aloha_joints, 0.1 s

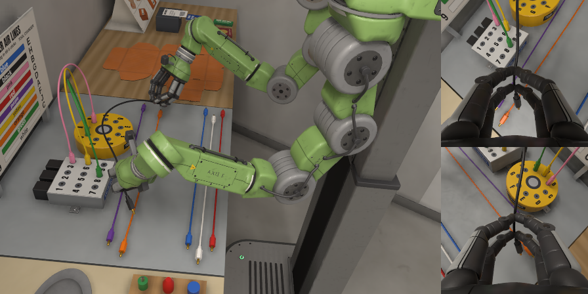R joints 17 -18 33 101 71 -116 66, 499 -186 121, 45 42 -78, 78 -61 13, 0, tips 18 -4 147, 18 6 148, -18 7 148, -18 -7 148. L joints 16 -15 35 96 70 -114 62, 522 184 122, 45 -42 -78, -81 -56 -17, 0, tips 18 5 147, 18 -5 148, -18 -7 148, -18 8 148. Torso joints 789. Base. Camera 306 867 839, -2 -76 -64, -99 -5 9
[0.276, -0.256, 0.616, 1.668, 1.221, -1.996, 1.078, 0.00, 0.018, 0.005, 0.147, 0.018, -0.005, 0.148, -0.018, -0.007, 0.148, -0.018, 0.008, 0.148, 0.302, -0.307, 0.579, 1.770, 1.247, -2.027, 1.150, 0.00, 0.018, -0.004, 0.147, 0.018, 0.006, 0.148, -0.018, 0.007, 0.148, -0.018, -0.007, 0.148, 0.789, 0.000, 0.000, 0.000]

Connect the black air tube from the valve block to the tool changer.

[0.301, -0.215, 0.554, 1.639, 1.231, -1.798, 0.990, 0.00, 0.018, -0.016, 0.135, 0.018, 0.026, 0.128, -0.018, 0.026, 0.129, -0.018, -0.024, 0.129, 0.276, -0.308, 0.521, 1.789, 1.200, -1.793, 1.113, 0.00, 0.018, 0.017, 0.135, 0.018, -0.025, 0.128, -0.018, -0.025, 0.129, -0.018, 0.025, 0.129, 0.789, 0.000, 0.000, 0.000]
